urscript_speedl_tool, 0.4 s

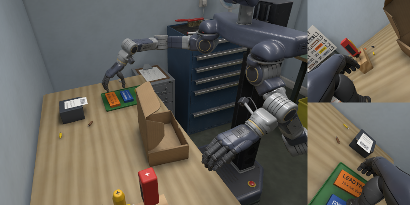R -244 578 1067, 1 100 0, -93 1 -38, 74, tips 15 2 124, 21 92 125, 4 92 125, -12 92 122, -27 94 107. L 168 528 472, -32 94 -11, 89 34 32, 75, tips 15 -2 124, 21 -92 125, 4 -92 125, -12 -93 122, -27 -94 108. Base. Camera 1480, -3 54 84, 100 6 0

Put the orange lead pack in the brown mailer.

speedl(in_tool([-0.065, 0.058, 0.082, 0.00, 0.00, -0.01]), a=5) # right
rq_move(58) # right
set_thumb([0.000, 0.000, 0.000]) # right
set_index([0.000, 0.000, 0.000]) # right
set_middle([0.000, 0.000, 0.000]) # right
set_ring([0.000, 0.000, 0.000]) # right
set_little([0.000, 0.000, 0.000]) # right
speedl(in_tool([0.001, 0.000, -0.001, 0.00, 0.00, 0.00]), a=5) # left
rq_move(57) # left
set_thumb([0.000, 0.000, 0.000]) # left
set_index([0.000, 0.000, 0.000]) # left
set_middle([0.000, 0.000, 0.000]) # left
set_ring([0.000, 0.000, 0.000]) # left
set_little([0.000, 0.000, 0.000]) # left
set_base([0.000, 0.000, 0.000])
